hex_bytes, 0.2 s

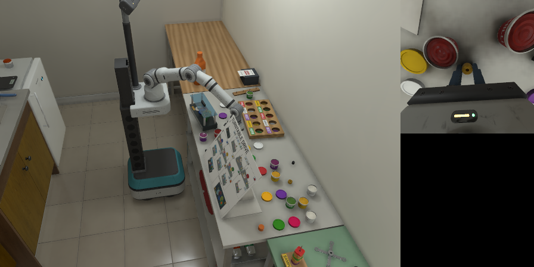R 248 1443 1563, 1 100 0, -70 1 71, 24. Base. Camera 1462, 1 67 74, 100 -1 0

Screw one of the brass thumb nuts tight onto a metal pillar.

7FE7FC7987FD8017E3CFB800800800
